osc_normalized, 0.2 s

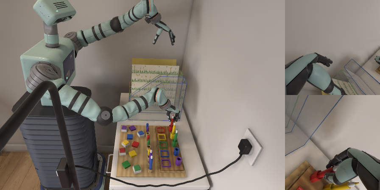R 673 -140 106, 4 0 -100, 100 0 4, 8, tips 12 27 104, 20 47 106, 5 47 106. L 601 37 489, 0 0 -100, -100 0 0, 81, tips 13 10 103, 18 -89 104, 3 -90 105. Camera 444 -965 799, 5 84 -54, 100 -3 5

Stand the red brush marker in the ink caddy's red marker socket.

[0.002, -0.002, -0.008, 0.000, 0.000, 0.000, 0.81, 0.000, -0.038, 0.006, 0.004, 0.024, 0.006, -0.001, 0.030, 0.009, 0.000, 0.000, 0.000, 0.000, 0.000, 0.000, -1.00, 0.000, 0.000, 0.000, 0.000, 0.000, 0.000, 0.000, 0.000, 0.000]
